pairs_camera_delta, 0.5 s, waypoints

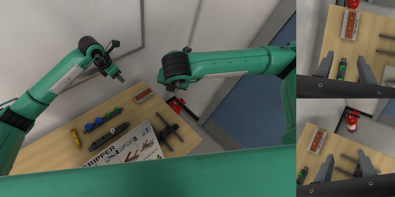R 104 -57 574, 13 13 98, 94 28 -17, 48. L -145 -107 670, 29 35 89, 63 63 -45, 48. Base. Camera 742, 0 -57 -82

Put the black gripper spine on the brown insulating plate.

R: position x=+2 y=+144 z=+95 rotation rx=-19.6 ry=+4.9 rz=+27.0 | L: position x=+0 y=+0 z=+0 | base forward=+0 left=+0 turn_left=+0.0
